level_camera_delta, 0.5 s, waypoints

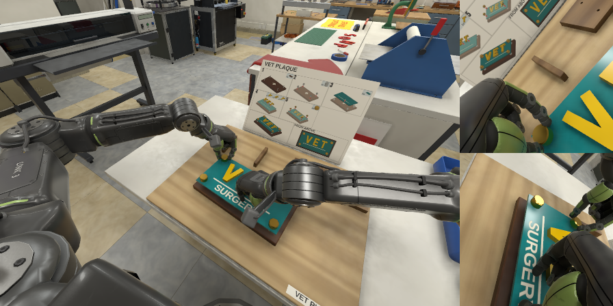R 50 457 268, 0 100 1, -60 -1 80, 20, tips 15 23 124, 15 71 125, 6 44 74, -10 40 66, -21 39 60. L -18 451 447, -1 100 0, -80 0 -60, 3, tips 4 -33 125, 28 -58 125, 7 -45 70, -10 -41 62, -22 -40 56. Base. Camera 528, 0 70 72, 100 0 0

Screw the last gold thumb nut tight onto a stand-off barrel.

R501514499500501500485t501505500i501500501m500500500r500500499l500500499 L501501501500500500512t508508500i491491500m500500499r500500499l500500500 B500500500
